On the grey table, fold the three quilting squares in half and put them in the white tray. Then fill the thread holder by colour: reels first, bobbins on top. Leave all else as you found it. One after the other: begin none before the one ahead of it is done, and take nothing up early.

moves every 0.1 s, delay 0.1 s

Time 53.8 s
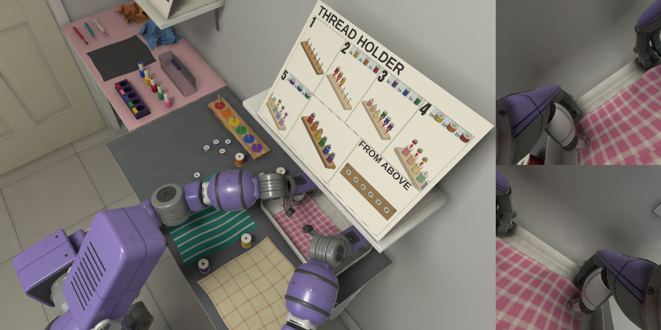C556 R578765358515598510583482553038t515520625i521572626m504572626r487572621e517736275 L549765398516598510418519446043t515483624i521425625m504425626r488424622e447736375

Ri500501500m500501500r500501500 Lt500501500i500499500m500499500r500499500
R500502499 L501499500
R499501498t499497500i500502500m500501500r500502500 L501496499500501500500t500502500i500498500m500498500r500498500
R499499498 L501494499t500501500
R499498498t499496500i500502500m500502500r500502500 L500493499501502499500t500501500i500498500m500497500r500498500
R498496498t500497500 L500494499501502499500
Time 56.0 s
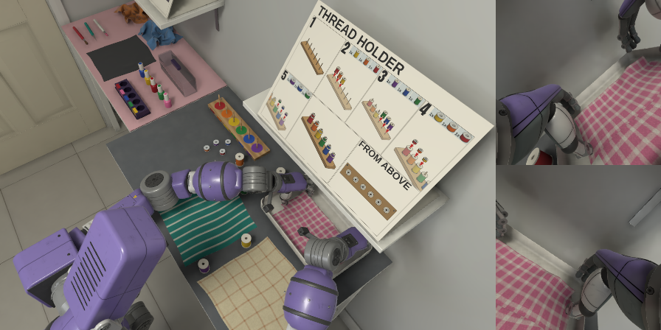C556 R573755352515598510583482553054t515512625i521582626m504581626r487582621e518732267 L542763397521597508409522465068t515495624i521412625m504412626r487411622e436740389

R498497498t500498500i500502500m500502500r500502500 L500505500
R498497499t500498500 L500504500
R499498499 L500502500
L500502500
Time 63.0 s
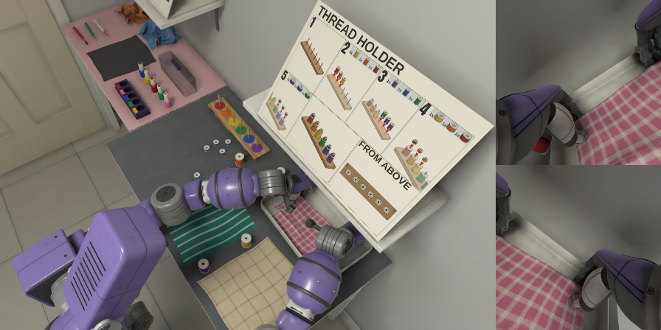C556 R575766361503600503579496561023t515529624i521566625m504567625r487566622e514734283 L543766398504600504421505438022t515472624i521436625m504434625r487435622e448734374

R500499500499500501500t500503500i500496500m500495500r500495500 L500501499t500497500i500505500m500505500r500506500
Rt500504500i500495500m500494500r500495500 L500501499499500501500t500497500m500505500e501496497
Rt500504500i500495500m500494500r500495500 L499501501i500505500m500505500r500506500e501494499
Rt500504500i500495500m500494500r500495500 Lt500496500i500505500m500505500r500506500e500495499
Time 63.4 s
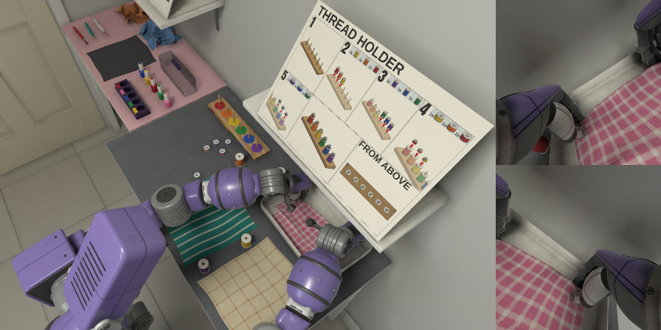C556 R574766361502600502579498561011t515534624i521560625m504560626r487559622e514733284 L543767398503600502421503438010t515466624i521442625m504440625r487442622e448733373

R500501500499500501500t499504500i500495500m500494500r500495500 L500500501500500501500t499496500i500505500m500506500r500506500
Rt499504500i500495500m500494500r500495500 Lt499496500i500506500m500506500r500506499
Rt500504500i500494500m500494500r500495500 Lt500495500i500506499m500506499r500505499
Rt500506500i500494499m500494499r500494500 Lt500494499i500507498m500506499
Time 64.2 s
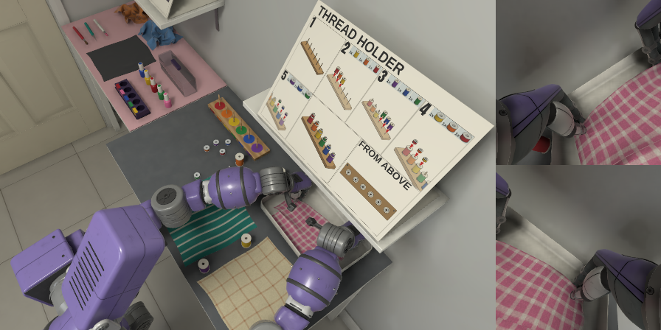C556 R574766361501600501579499561000t515537626i522552626m504550627r487547622e513732285 L542766398502600502421502438000t515462625i521448626m503449626r487453621e449731371

Li499508497
L500501500
hold
hold
R500499500t500513496 L500500500
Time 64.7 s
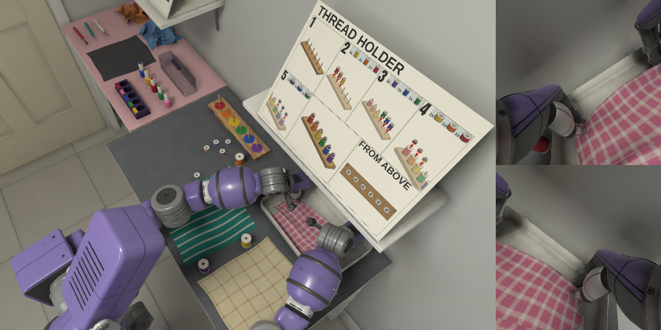C556 R574766361501600501579499561000t516538625i522551626m504550626r487547622e513732285 L542766398502600502421502438000t515463626i521450625m504449626r487453621e449731371

R501498500t500510497i499495498m500498498r500502500 L500498500t501489497i500504499m500502498r500498501
R501496501t499503498i499502499m500504498r500507500 L501497500t500496498i500496500m500497499r500493501
R501495501t499503499m500503499r500506500 L501495501t500496499i500494501m500498499r500494500
R500495501t499496499i500507499m500508499r501508500 L501495501t500502499i500492500m500492500r500492500
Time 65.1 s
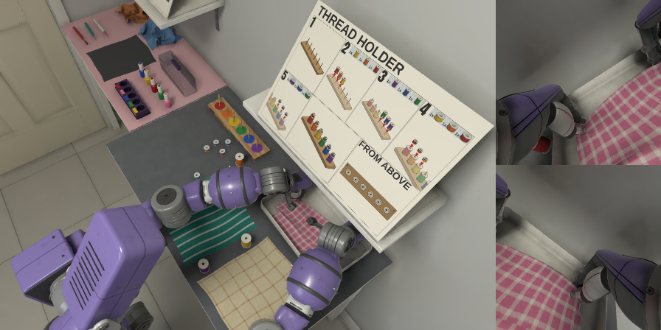C556 R575765361501600501579499561000t515539625i521553625m504552625r487551622e513732286 L543766399501600502421502438000t515462625i521449626m504448625r487449622e449731371

R500496500t500497500i500504500m500505500r500504500 L501495501t500499499i500494499m500498500r500497500
R500496500t500493500i500507500m500507500r500507500 L501496500t500505499i500489499m500494500r500493500
R501497500t500497500i500503500m500503500r500504500 L501496499t500502500i500498499m500499500r500498500
R500497501t500495500i500505500m500505500r500506500 L501496499500499500500t500507500i500496500m500494500r500494500
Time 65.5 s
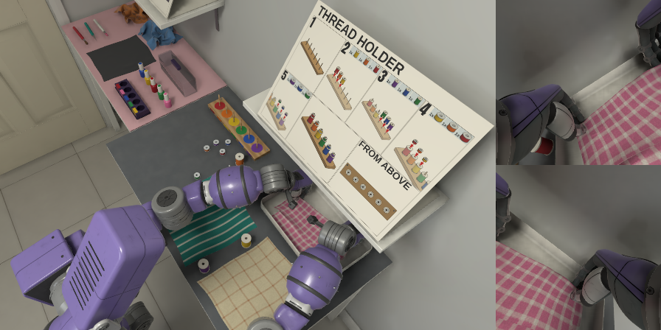C556 R575763361501600501579499561010t515534624i521559625m504560625r487559622e512731286 L543764399501600502421502438008t515464624i521439625m504442625r487442622e450729369

R500497501t500497500i500502500m500502500r500503500 L501496499t500504500i500499500m500496500
R500496500501499499500t500495500i500505500m500505500r500506500 L502496499500499499500t500507500i500494500m500493500r500493500
R500497500t500497500i500503500m500502500r500503500 L502497499t500503500i500498500m500497500r500497500
R500498500t500494500i500506500m500506500r500506500 L502497498t500507500i500494500m500494500r500494500
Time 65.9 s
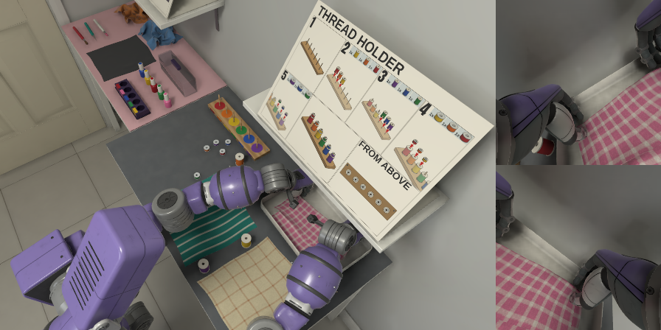C556 R575761361502600502578498562019t515530624i521564625m504564625r487565622e512730287 L543762398502600502422503437020t515470624i521436625m504436625r487435622e451728366

R500498501t500497500i500502500m500503500r500502500 L502498498501500499500t500503500i500497500m500497500r500497500
R500498501t500493500i500507500m500507500r500507500 L501498499t500507500i500492500m500493500r500493500
Rt500494500m500506500r500506500 L500499500500499500500t500506500m500494500r500494500
R500499500500500499500
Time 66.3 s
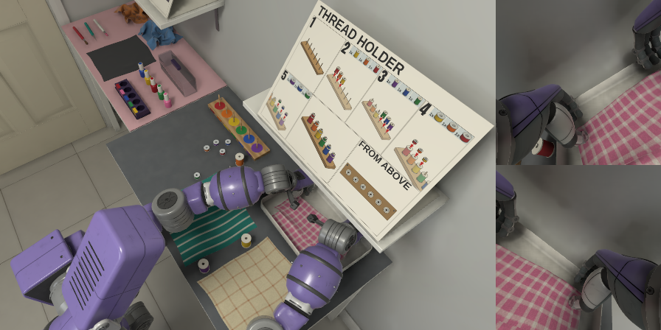C556 R575761362502600502578498562032t515524624i521570625m504570625r487571622e512730287 L544761398503600502422504437032t515476624i521429625m504430625r487429622e451728366

hold
hold
hold
R500502500500500501500t500502500i500499500m500498500r500498500 L499502499500502500500t500498500i500502500m500502500r500502500
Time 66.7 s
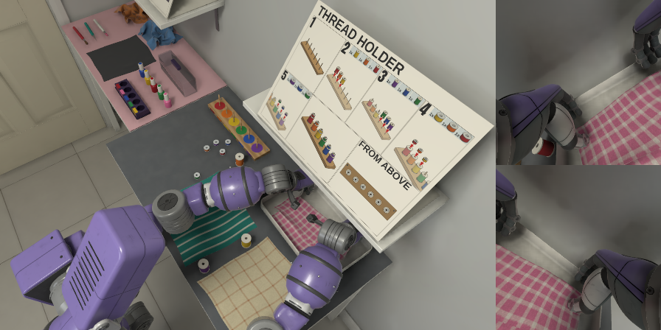C556 R575760362503600502578497562038t515521624i521573625m504573625r487574622e512730286 L544761398503600502423503437038t515480624i521427625m504427625r487426622e452727365

R499504500t501505499m500499500r500497500 L499504499500503500500t501496500m500501500r500503500
R499506500499500501500t500503500m500499500r500498500 L498507500500503501500t500498500m500501500
R500507499t500502500r500499500 L498507498500503501500t500498500i500501500
R500507500t500505499i500498500m500499500 L499506499t500494499i500503499m500502499
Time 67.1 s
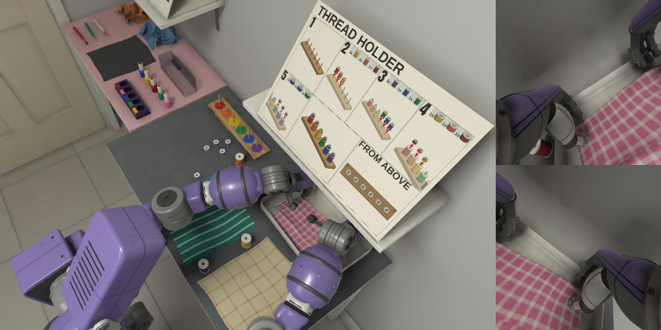C556 R575762362501600501578498562033t515524624i521572625m504572625r487571622e512730286 L544763397502600502420503440034t515477624i521429625m504428625r487429622e450729368

R500507500t500499500i500501500m500501500 L500506500t500500501i500500501m500500501
R500507500t500503500i500499500m500499500 L500506500t500497500i500502500m500501500e497501505
R500506500t500498501m500498501r500499500 L500506500t500502500i500500501r500501500
R500506500t500501500i500499500m500499500 L500505501t500501500m500502500
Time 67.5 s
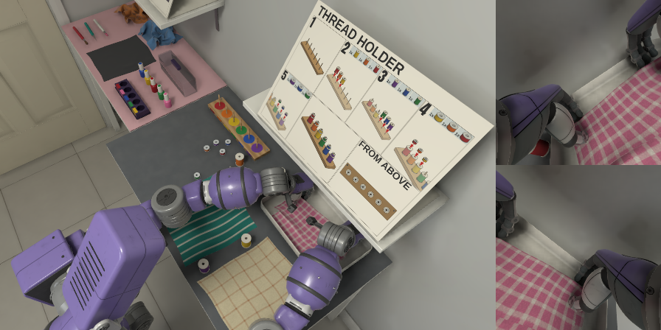C556 R575765361501600501578499562030t515526624i521571625m504572625r487571622e513732286 L543766397502600502420503441030t515474624i521430625m504429625r487429622e449730371

R500504500t500506499i500497500m500498500 L500503499
R500504500t500498500i500499501m500499500 L500503499i500500499
R500503501 L500503500
Rt500495501 Lt500501500
Rt500496501r500499500 Lt501500500r500502500
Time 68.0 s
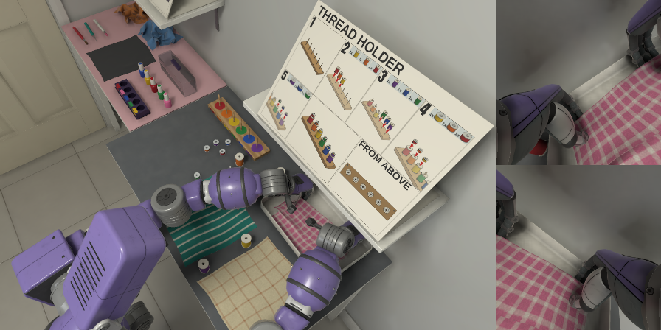C556 R575767362501600501578498562028t515527624i521570626m504570625r487570622e513733286 L543767397502600502420503441030t515475624i521430625m504430625r487430622e449731372

Rt500496501 Lt500501500i500501500r500501500
Rt500499501i500498500m500498500r500498500 Lt500499500m500502500r500502500
R501502501t501503499i500496499r500493500 L501502501500501499500t500498500i500500501m500501500r500504500
R502503501t501507498i500493498m500497499 L502502502t501494499i500502500m500502499
R502503502t501508498m500497499r500495500 L502503503501500499500t500497500i500504500m500504500r500502500
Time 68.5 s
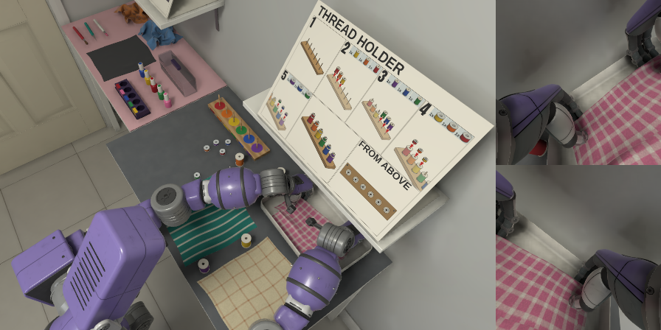C556 R575767362501600501578499562025t515527624i521567625m504568625r487565622e513733286 L543767397503600502419503441028t515474624i521431626m504432625r487434622e449731372

R502502502 L503502502t500499500i500502500m500501500r500503500
R503501502 L503502502501500499500t501496499i500503499m500502499r500503500
R503501502i500499500r500499500 L503502502501500498500t501493499i500504499m500502499r500503500
R503501502t500501500m500499500 L502502503
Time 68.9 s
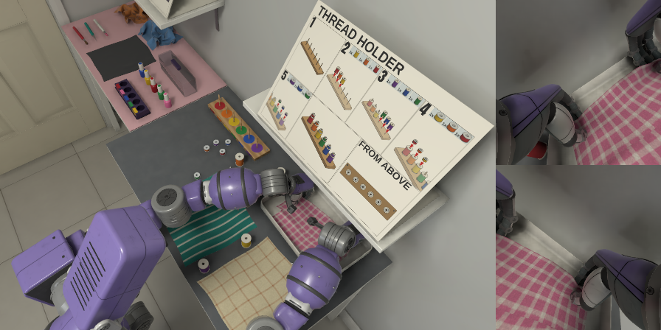C556 R576767362501600501578499562015t516534622i521563624m504566625r487562622e512733288 L544767398504600503419505441020t515470623i521435625m504434624r487437622e449731371

R503501502t500502500i500498500r500499500 L502502502501500499500
R503501502r500499500 L503502502501500499500t500498500i500502500m500502501r500502500
R503501502t500502500i500498500m500500501r500499500 L503502502501500499500m500502500
R502501502t500502500m500499500r500498500 L502502501501500499500t500498500i500502500m500502500r500502500
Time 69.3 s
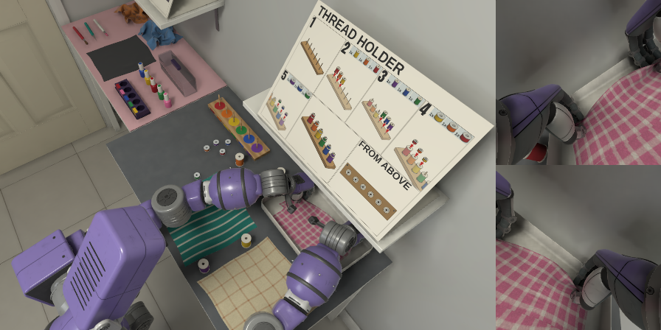C556 R577767363501600501578498562012t516535622i521561624m504564624r487561622e511733290 L545767399506600504419507441012t516464623i521438624m504437625r487439622e449732372

R502501502t500502500i500498500 L502502501t500498500i500502500m500502500r500502500
Rt500502500m500499500r500498500 L502502502500500499500r500502500
Rt500502500i500498500m500499500 Lt500498500i500502500m500502500r500502500
Rt500502500 Li500502500m500502500r500502500
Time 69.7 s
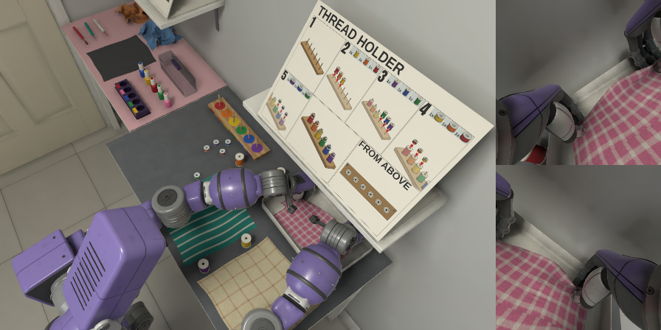C556 R577767364501600501578498562009t516537623i521559624m504562624r488559622e510732292 L546767399507600505420509441008t516462623i521440624m504439625r487442622e449732371

Rt500502500i500498500m500499500r500498500 Lt500498500
Rt500502500 Lt500497499i500502499m500502499r500502500
Rt500503500i500498500m500498500 Li500503499m500503499
Ri500497500r500499500
Rt500503499m500498500r500498500 Lr500501500
Rt500503499i500497499m500498500r500498500 L500501500
Rt500504499i499497499m500498500r500498500
hold
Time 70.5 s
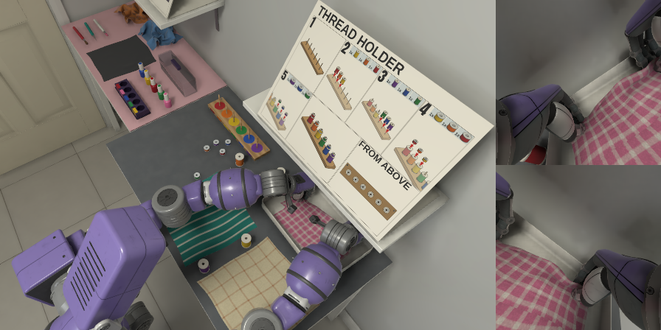C556 R577767364501600501578498562003t515540623i521557625m504559625r488555622e510732292 L546767399507600505420509441003t516460622i521443624m504441624r487445622e449732372

Rr500499500
Ri500496499m500499499r500499500
hold
Rt501503499m500499500
Rm500499500
L500500500
R500500500r500499500
R500498500 L500499500
R500497500 L501498500
R500497500 L500497500
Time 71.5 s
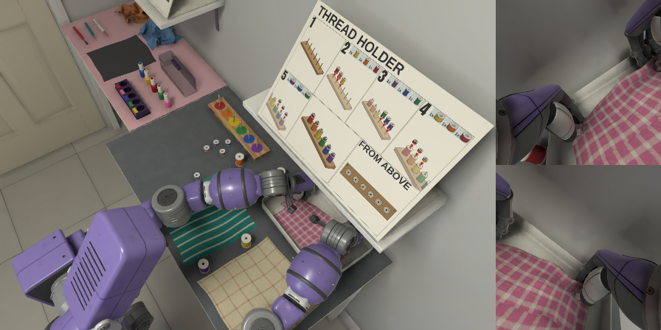C556 R577767364501600501578499562001t515541623i521555625m504558624r488553622e510732292 L546767399507600505420509441002t516460622i521443624m504442624r487445622e449732372

R499496500 L500496500
R498495499501501500500 L499495500
R497494498501501499500 L499494498501500499500t500499500
R497494496501501498500 L498493498t499507503i500495502m500498501r500501500
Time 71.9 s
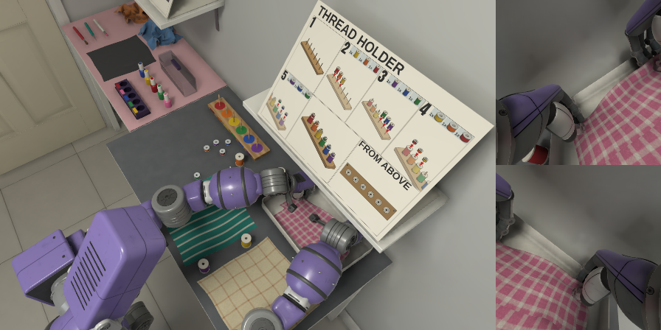C556 R577765364501600501579498562001t515541622i521555625m504558624r488553622e510731291 L546765399507600505420509441001t516459622i521444624m504442624r487445622e449731371

R496492496502501498500 L497492498501500499500t499503503i500500502m500503501r500505500
R495491495502501498500 L497491497501501499500t499501502m500503501r500505500
R494492495502501497500 L497491496501501499500t500496500i500505500m500504500r500506500
R494492495502501497500 L496491497t500494500i500506500m500505500r500504500
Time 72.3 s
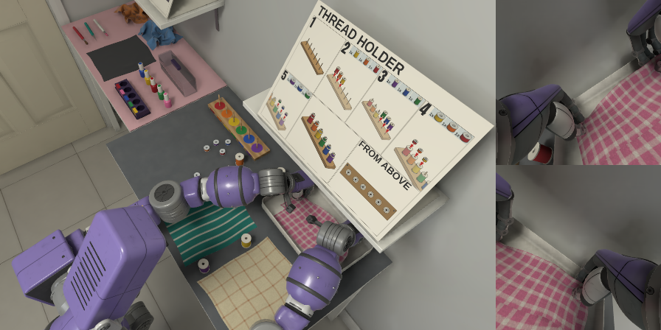C556 R575762362504600504580494560001t515541622i521555625m504558624r488553622e513731284 L545762398509599507419511442004t515463625i521443626m504444625r487449622e447730375

R496494496502500498500 L497494497500500499500t500495500i500506500m500505500
L499497499t500495500i500507499m500505500
Lt500495500r500499500
Lt501496499i500503499m500501500r500496500
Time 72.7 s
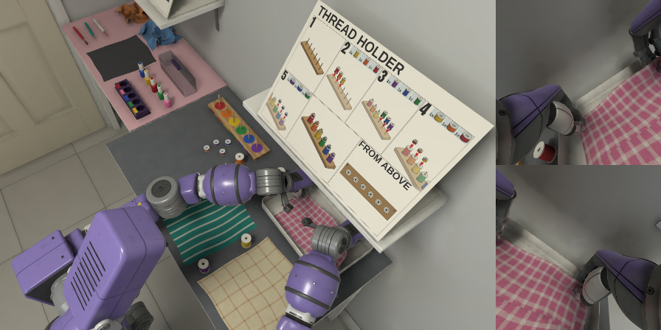C556 R574759360508599506580490560001t515541622i521555625m504558624r488553622e515731279 L544759397510599507419513442000t515459625i521448626m504449626r487453622e445729377

R500500500 L500500500t501498498i500501499
Lt500499498m500500499r500498500
Lt500496499i499503499
Lt501493498i499504499m500501499
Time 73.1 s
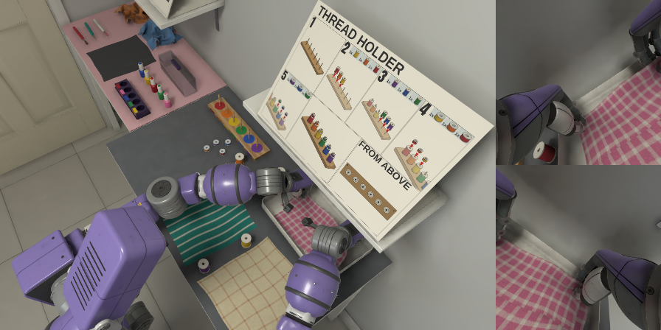C556 R574759360508600506580490560001t515541622i521555625m504558624r488553622e515732279 L544759397510599507419512442000t515459625i522448626m504450626r487449622e445729377

R500499500 Lt501494499
R499498499 L500499500t501499499i500501499m500498500r500497500
R498497498 L500497500t500503499i500496500m500496500r500495500
R498496498 L500496500t500508500i500490501m500491501r500492500
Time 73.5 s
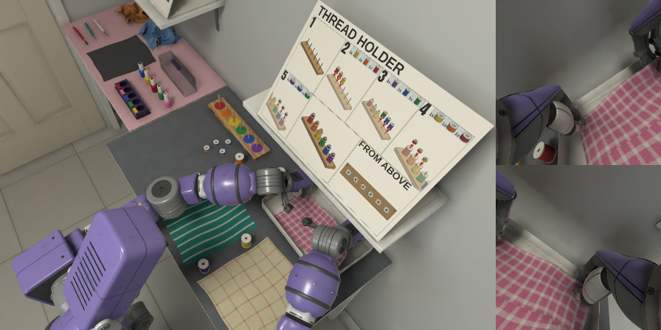C556 R573759360508600506580490560001t515541622i521555625m504558624r488553622e515731279 L544759397510599507419512442000t515458625i521448626m504449625r487449622e445729377

R497495498 L499495500499500501500t500504500i500497499m500496500r500497500
R496494497 L499495501t500508500i500495499m500493500r500493500
R496493496 L500494500t500504500i500498499m500497500r500497500
R496492496 L500493500t500507500i500494500m500494500r500494500
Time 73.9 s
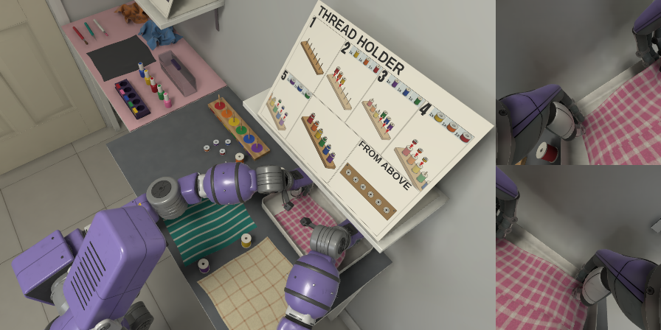C556 R572757359508600506580490560001t515541622i521555625m504558624r488553622e515731277 L544757397509599506419511442007t515464624i521442625m504442625r487442622e446728376

R496492496500501500500 L500493501500500501500t500504500m500497500
R495492496 L499493501t501505500i500495500m500495500r500494500
R496492496 L499494500499500501500r500496500
R496492497 L499494501t500505500i500495500m500495500r500495500
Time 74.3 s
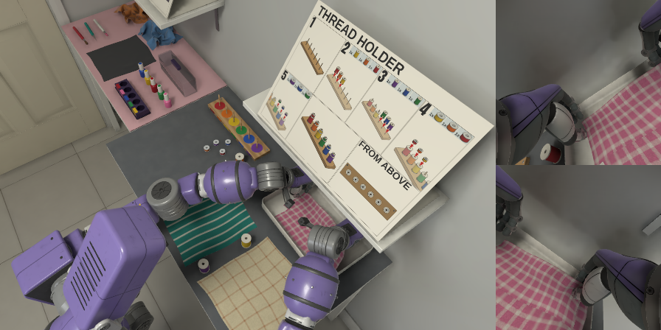C556 R570754357508600506580490559001t515541622i521555625m504558624r488553622e516729275 L544754397508599506419510442020t515471624i521436625m504436625r487435622e447726374

R496492496 L500493500499499501500t500504500m500496500
R495492496 L500493500t500505500i500495500m500495500r500495500
R495492496 L500493500500500501500
R496493497 L499494501t500505500i500495500m500495500r500496500
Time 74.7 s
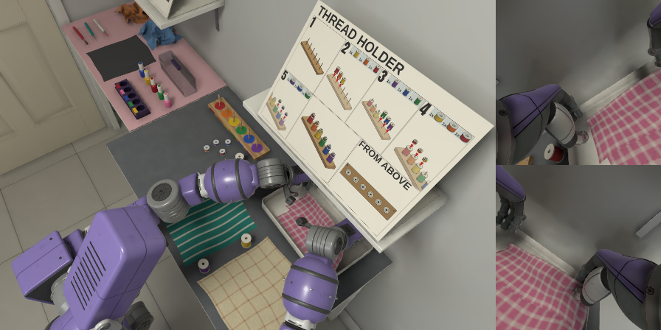C556 R569750356508599506580490559001t515541622i521555625m504558624r488553622e516728273 L543752397507600505419509441030t515476624i521430625m504430625r487430622e448724371

R497494497 L500495500t500504500r500497500
R497495497 L500495500499500501500t500505500i500496500m500495500r500496500
R498495498 L500496500t500504500i500497500r500496500
R498496499 L500497500t500505500i500495500m500496500r500495500
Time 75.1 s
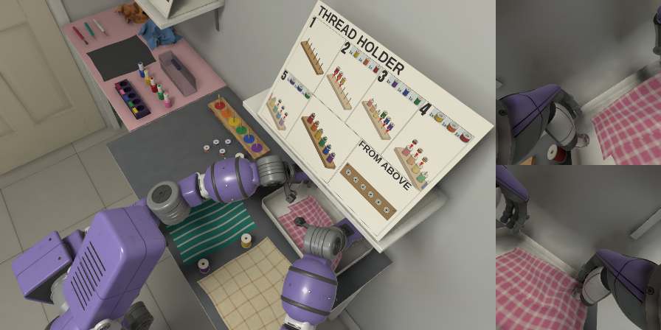C556 R567748355508600506580490559001t515541622i521555625m504558624r488553622e516727271 L543749398506600504419507441041t515481624i521425625m504425625r487425622e449722368

R499498500 L500499501m500497500
Li500498500
hold
R499500500
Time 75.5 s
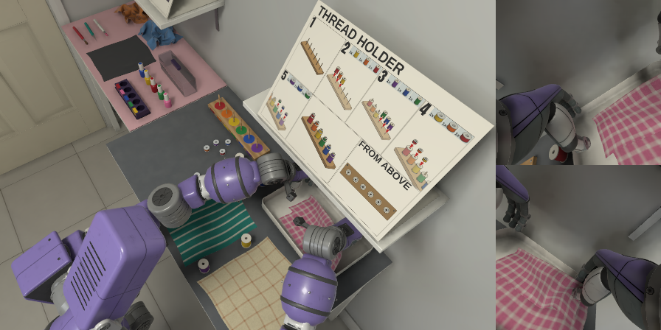C556 R567746354508600506580490559001t515541622i521555625m504558624r488553622e516726271 L543748398506600504419507441050t515486624i521421625m504421625r487420622e450721366

hold
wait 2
R500500499 L499500499
R498500498 L497500498 B503500500
R495500496 L495500497 B506500500
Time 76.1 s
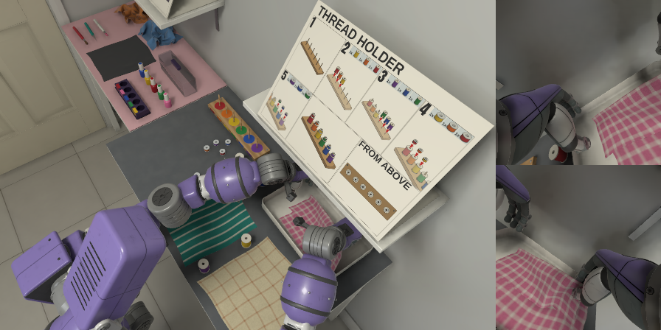C556 R566746354508600506580490559001t515541622i521555625m504558624r488553622e516726271 L543748397506600504419507441050t515486624i521421625m504421625r487420622e449722367

R493501495 L493501495 B509500500
R491501493 L491500493e486499521 B512500500
R490500492 L489500493 B513500500
R490500492 L489500492 B514500500
